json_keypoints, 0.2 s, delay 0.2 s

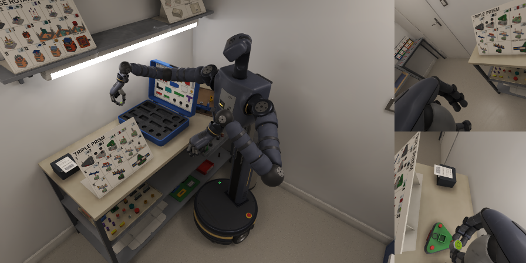R 571 -466 333, -19 10 -98, 95 -23 -21, 11, tips 16 34 123, 24 60 125, 6 58 125, -10 43 56, -22 42 51. L 438 202 388, 0 0 -100, -94 34 0, 21, tips 15 -29 125, 24 -65 125, 7 -65 125, -10 -41 66, -21 -39 60. Base. Camera 899 877 1192, -43 -64 -64, -84 54 2
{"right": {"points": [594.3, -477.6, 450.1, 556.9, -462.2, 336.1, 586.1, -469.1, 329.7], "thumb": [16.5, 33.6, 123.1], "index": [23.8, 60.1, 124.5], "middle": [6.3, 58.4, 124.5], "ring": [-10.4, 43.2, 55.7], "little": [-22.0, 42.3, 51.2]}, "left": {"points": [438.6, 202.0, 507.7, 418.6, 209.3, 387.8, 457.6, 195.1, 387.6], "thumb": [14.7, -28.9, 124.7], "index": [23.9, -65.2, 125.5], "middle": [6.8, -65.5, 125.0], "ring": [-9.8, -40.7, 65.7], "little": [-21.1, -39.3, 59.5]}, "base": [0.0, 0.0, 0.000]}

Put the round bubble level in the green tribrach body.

{"right": {"points": [616.8, -487.1, 392.1, 581.6, -466.3, 278.8, 600.9, -468.4, 274.2], "thumb": [18.0, 58.5, 112.2], "index": [21.1, 45.8, 118.6], "middle": [5.8, 47.9, 119.6], "ring": [-10.7, 43.5, 55.4], "little": [-21.6, 42.3, 51.2]}, "left": {"points": [438.3, 201.7, 507.8, 418.2, 209.0, 388.0, 457.2, 194.8, 387.7], "thumb": [14.6, -28.4, 124.9], "index": [24.1, -65.6, 125.8], "middle": [6.8, -65.3, 124.9], "little": [-21.7, -39.4, 59.0]}}
